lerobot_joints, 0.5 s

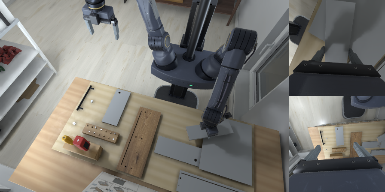R joints 10 0 5 62 -22 115 -15, 335 -391 494, 0 0 -100, 0 100 0, 110. L joints -32 46 -34 98 -8 49 128, 463 194 87, -9 19 -98, 90 44 0, 76. Torso joints 560. Base. Camera 860 -32 988, -48 -17 -86, -30 95 -2
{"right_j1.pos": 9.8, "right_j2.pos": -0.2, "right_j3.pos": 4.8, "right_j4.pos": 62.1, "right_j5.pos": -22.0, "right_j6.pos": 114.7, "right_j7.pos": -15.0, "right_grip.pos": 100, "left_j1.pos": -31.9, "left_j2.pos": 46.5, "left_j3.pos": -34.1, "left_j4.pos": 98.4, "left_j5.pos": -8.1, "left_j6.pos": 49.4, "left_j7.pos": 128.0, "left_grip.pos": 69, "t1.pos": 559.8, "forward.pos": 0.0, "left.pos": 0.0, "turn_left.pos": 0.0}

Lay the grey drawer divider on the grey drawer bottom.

{"right_j1.pos": 9.8, "right_j2.pos": -0.2, "right_j3.pos": 4.8, "right_j4.pos": 61.9, "right_j5.pos": -22.0, "right_j6.pos": 114.8, "right_j7.pos": -15.0, "right_grip.pos": 100, "left_j1.pos": -21.0, "left_j2.pos": 48.8, "left_j3.pos": -38.0, "left_j4.pos": 86.9, "left_j5.pos": -2.1, "left_j6.pos": 56.7, "left_j7.pos": 132.7, "left_grip.pos": 60, "t1.pos": 559.3, "forward.pos": 0.2, "left.pos": -0.2, "turn_left.pos": 0.0}
